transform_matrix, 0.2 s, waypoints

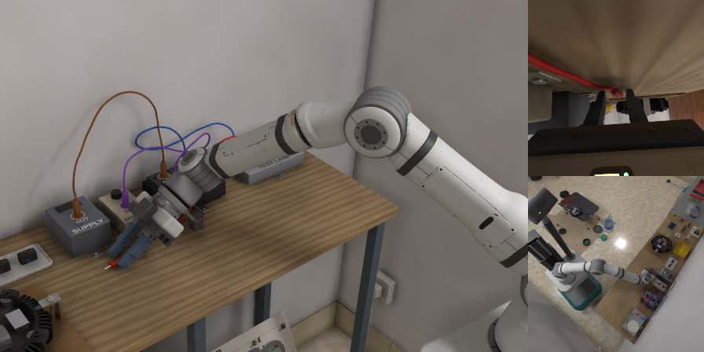R 583 572 16, -7 82 -57, -100 -8 0, 30. Camera -402 916 850, 70 -47 -54, -54 -84 4
matrix: 0.045 -0.997 -0.067 0.583 -0.568 -0.080 0.819 0.572 -0.822 0.002 -0.570 0.016; gripper: 0.030

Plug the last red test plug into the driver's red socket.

matrix: 0.047 -0.997 -0.067 0.583 -0.567 -0.082 0.819 0.572 -0.822 -0.001 -0.569 0.013
